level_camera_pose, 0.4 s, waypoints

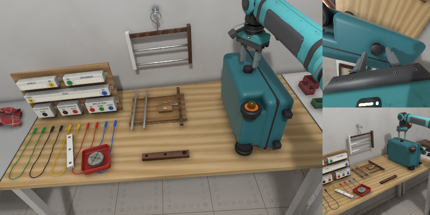R 284 483 775, 0 100 0, -51 0 86, 52. Camera 1570, -8 66 75, 99 12 0
R571621444500600500449500586052

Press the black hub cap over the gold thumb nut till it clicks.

R571629444500600500449500586052
